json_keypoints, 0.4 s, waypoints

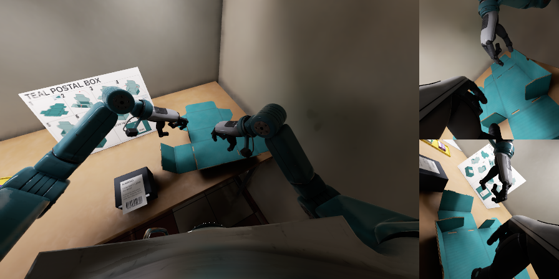R 420 -88 970, 3 4 -100, 71 70 5, 33, tips 15 14 124, 15 81 126, 6 43 74. L 484 94 981, 2 -6 -100, -33 94 -7, 27, tips 16 -18 106, 16 -76 107, 6 -44 74. Base. Head -6 54. Camera 121 -8 1415, 59 -6 -81, -10 -99 0
{"right": {"points": [416.0, -92.5, 1089.5, 400.7, -106.4, 968.3, 438.7, -68.9, 971.0], "thumb": [15.3, 13.6, 124.4], "index": [15.1, 80.7, 125.8], "middle": [6.3, 43.5, 74.4]}, "left": {"points": [481.4, 102.0, 1101.0, 475.9, 116.7, 979.7, 491.6, 72.2, 982.8], "thumb": [15.9, -17.5, 106.3], "index": [16.2, -76.0, 107.2], "middle": [6.2, -43.6, 74.2]}, "base": [0.0, 0.0, 0.000], "head": [-0.101, 0.941]}

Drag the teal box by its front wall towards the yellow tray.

{"right": {"points": [416.0, -91.5, 1089.5, 400.7, -105.7, 968.3, 438.7, -68.2, 970.9], "thumb": [15.1, 13.3, 124.4], "middle": [6.3, 43.5, 74.7]}, "left": {"points": [481.3, 102.9, 1100.9, 475.8, 117.4, 979.6, 491.6, 72.8, 982.8], "thumb": [15.8, -17.0, 105.8], "index": [16.1, -75.5, 107.6], "middle": [6.2, -43.2, 74.2]}, "base": [1.7, 106.5, -0.170]}
